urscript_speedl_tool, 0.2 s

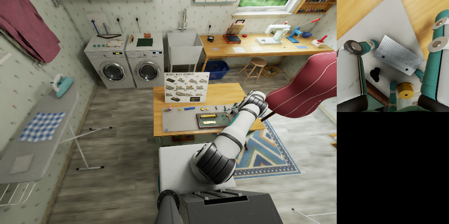R 669 918 576, 0 100 0, 15 0 -99, 123, tips 0 -66 146, 113 -37 129, 41 57 146, -42 58 147, -113 -37 129. Base. Camera 941, 1 84 54, 100 -1 0

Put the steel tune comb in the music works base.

speedl(in_tool([0.000, 0.000, 0.007, 0.00, 0.00, 0.00]), a=5)
rq_move(90)
set_thumb([0.000, 0.022, 0.000])
set_index([0.000, 0.000, 0.000])
set_middle([-0.023, -0.031, 0.002])
set_ring([0.019, -0.030, 0.003])
set_little([0.000, 0.000, 0.000])
set_base([0.000, 0.000, 0.00])
